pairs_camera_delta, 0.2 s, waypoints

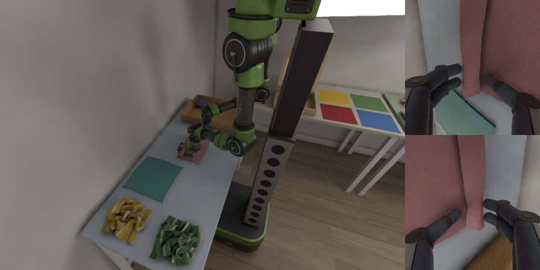R -60 -1 1406, -61 41 68, -70 -67 -23, 32, tips 0 -25 145, 12 24 147, -12 24 146. L -126 114 1276, -61 41 67, 70 67 23, 31, tips 0 25 145, 12 -24 146, -12 -24 147. Base. Camera 1760, 0 -75 -66

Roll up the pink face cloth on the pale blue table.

R: position x=+4 y=+1 z=-1 rotation rx=-4.2 ry=+7.4 rz=-8.4 grip=+7 thumb thumb_x=+0 thumb_y=-3 thumb_z=+0 index index_x=+0 index_y=+3 index_z=+0 middle middle_x=+0 middle_y=+4 middle_z=+0 | L: position x=+5 y=+1 z=-1 rotation rx=-4.2 ry=+7.4 rz=-8.4 grip=+8 thumb thumb_x=+0 thumb_y=+5 thumb_z=+1 index index_x=+0 index_y=-3 index_z=+0 middle middle_x=+0 middle_y=-3 middle_z=+0 | base forward=+0 left=+0 turn_left=+0.0
